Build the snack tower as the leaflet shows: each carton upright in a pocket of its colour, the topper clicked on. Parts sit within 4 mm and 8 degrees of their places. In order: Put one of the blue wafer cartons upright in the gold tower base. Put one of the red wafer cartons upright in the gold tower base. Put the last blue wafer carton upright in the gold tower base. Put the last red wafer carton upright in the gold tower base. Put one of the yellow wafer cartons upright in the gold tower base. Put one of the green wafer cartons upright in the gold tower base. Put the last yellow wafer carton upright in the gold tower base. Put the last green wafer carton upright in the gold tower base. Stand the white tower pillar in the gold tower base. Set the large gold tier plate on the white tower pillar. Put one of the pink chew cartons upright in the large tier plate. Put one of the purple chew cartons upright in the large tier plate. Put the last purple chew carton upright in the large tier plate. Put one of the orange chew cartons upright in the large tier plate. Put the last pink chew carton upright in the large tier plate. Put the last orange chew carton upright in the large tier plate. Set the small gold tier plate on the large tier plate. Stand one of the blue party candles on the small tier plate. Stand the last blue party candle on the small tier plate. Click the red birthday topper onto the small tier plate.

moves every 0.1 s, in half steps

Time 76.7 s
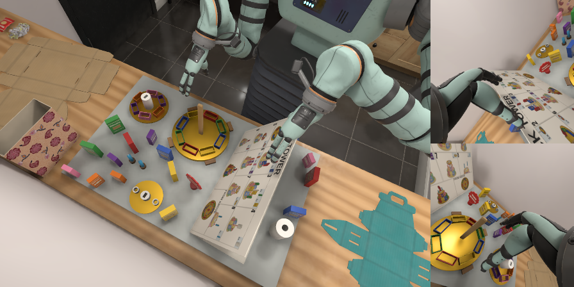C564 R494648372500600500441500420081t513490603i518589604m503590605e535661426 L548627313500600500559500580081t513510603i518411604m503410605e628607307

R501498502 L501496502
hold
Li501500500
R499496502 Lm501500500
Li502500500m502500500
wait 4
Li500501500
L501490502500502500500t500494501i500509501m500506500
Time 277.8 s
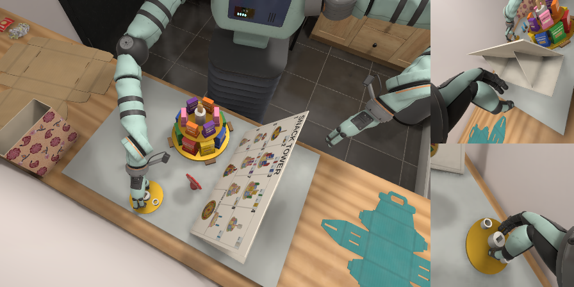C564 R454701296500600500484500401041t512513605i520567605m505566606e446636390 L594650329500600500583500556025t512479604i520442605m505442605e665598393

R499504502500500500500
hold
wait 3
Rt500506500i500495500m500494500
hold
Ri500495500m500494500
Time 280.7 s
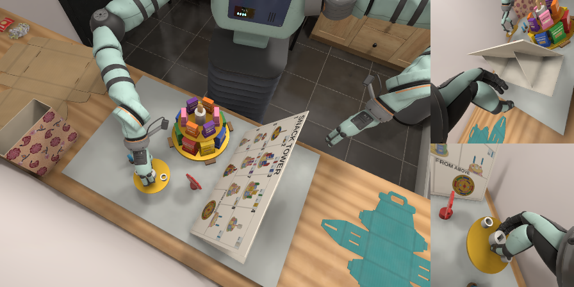C564 R461678307500600499513499401022t512521604i521557605m506556606e430623399 L594650329500600500583500556025t512479604i520442605m505442605e665598393

R541450558500456500500
R541454558502454501500
R540454560502454499500
R540454560501456498500
R541454558501456498500e488478513
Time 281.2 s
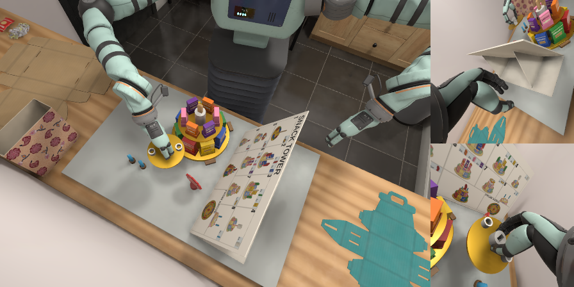C564 R473664325499600499555500417022t512521604i521557605m506556606e423618406 L594650329500600500583500556025t512479604i520442605m505442605e665598393

R541454558502456499500
R543454559501454498500t503521493
R543456559500454500500
R540454560502454501500
R540454560502454499500
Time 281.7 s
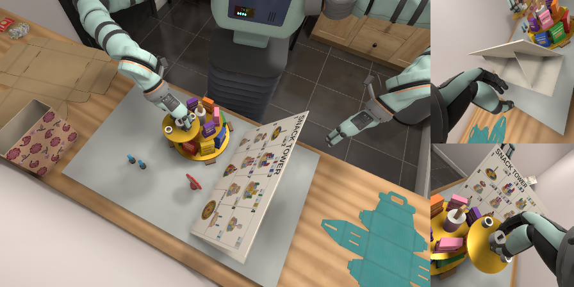C564 R485653340499600499585500447022t513521604i521557605m506556606e420612409 L594650329500600500583500556025t512479604i520442605m505442605e664598393

R543454559501456498500
R543456559501456498500
R541460558501456498500
R536476551500460500500
R530494543502466501500
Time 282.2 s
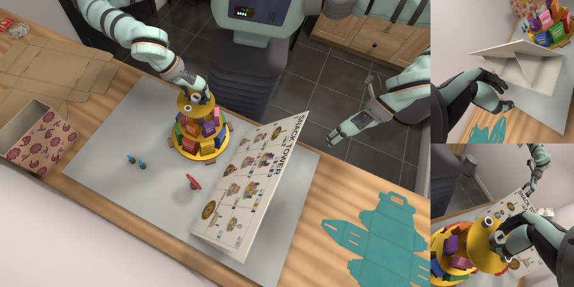C564 R495644355500600499599500483022t513521604i521557605m506556606e421610409 L594650329500600500583500556025t512479604i520442605m505442605e664598393

R520514528502478499500
R509526513501490498500
R500522506
R499510504
hold
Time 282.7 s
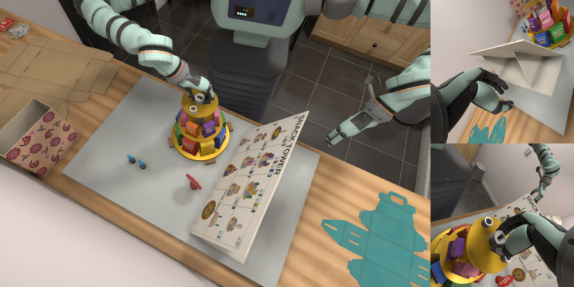C564 R497649358500600499600499490022t513521604i521557605m506556606e421613408 L594650329500600500583500556025t512479604i520442605m505442605e664598393

hold
hold
hold
R499498502
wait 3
R499498502498502499500
R500498500496502499500
R498500499
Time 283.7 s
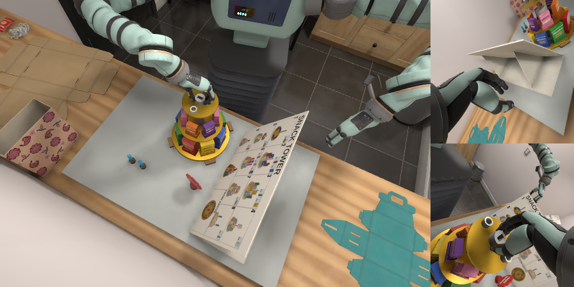C564 R497649357501600498599499489022t513521604i521557605m506556606e421613408 L594650329500600500583500556025t512479604i520442605m505442605e664598393

R498504501
R499510502
R501512502
R499514502
R499514504
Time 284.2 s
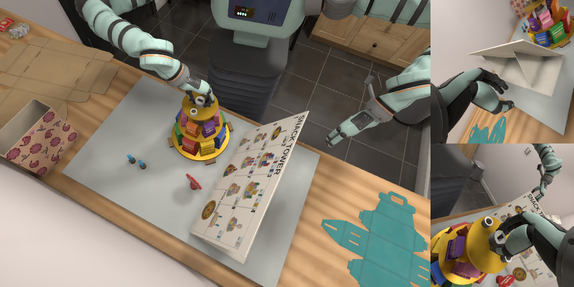C564 R497652357501600498599499489022t513521604i521557605m506556606e421615408 L594650329500600500583500556025t512479604i520442605m505442605e664598393

R499508504
hold
hold
hold
R499506502
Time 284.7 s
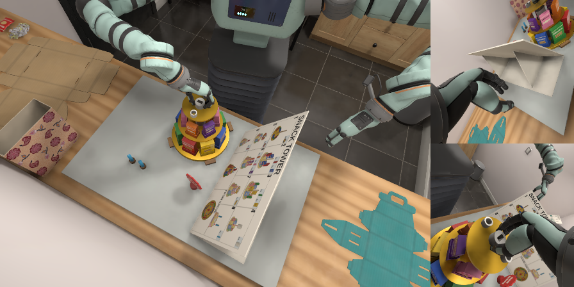C564 R497654357501600498599499489022t513521604i521557605m506556606e421616409 L594650329500600500583500556025t512479604i520442605m505442605e664598393

R499516502
R499524502
R499528502
R499522504
R499510504
